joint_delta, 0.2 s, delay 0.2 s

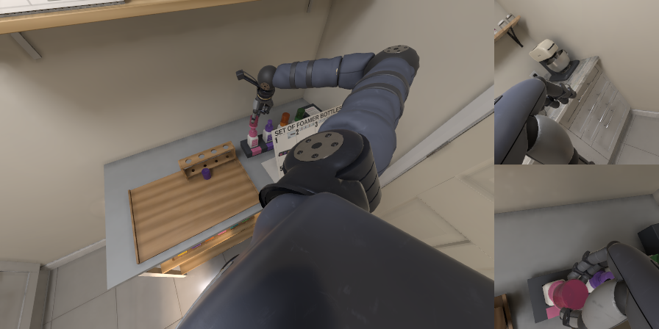R joints 51 96 -69 103 70 -60 92, 418 -562 214, 8 34 -94, 31 -90 -30, 33, tips 14 21 124, 23 69 125, 7 70 125, -10 44 56, -22 42 51. L joints 47 110 -46 141 44 -56 78, 429 420 391, 32 11 -94, -88 -32 -34, 96, tips 15 12 123, 21 -106 124, 4 -106 125, -13 -107 122, -28 -104 102. Torso joints 854. Base. Head -54 55. Camera 92 -58 705, 34 -46 -82, -81 -59 0

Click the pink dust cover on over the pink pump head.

R503505506512501491508485t502521495i498490497m500492497r500499500l500500500 L500501499500500501500500 B500500500 E500500
